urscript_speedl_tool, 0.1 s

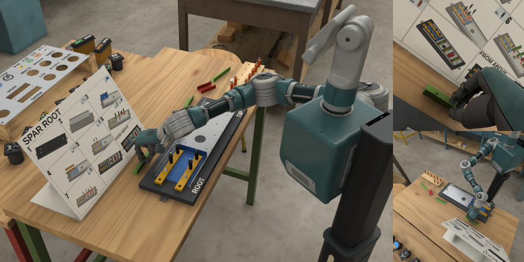R -178 993 1037, -13 99 5, -91 -14 38, 0, tips 15 38 125, 24 52 126, 6 52 126, -10 40 66, -21 39 60. Base. Camera 1013, 0 64 77, 100 0 0

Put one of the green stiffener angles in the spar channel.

speedl(in_tool([-0.015, 0.011, -0.081, 0.01, -0.01, 0.09]), a=5)
rq_move(255)
set_thumb([0.005, 0.025, -0.007])
set_index([-0.005, -0.014, -0.013])
set_middle([0.000, -0.013, -0.004])
set_ring([0.000, 0.000, -0.014])
set_little([0.003, 0.000, -0.016])
set_base([0.000, 0.000, 0.00])
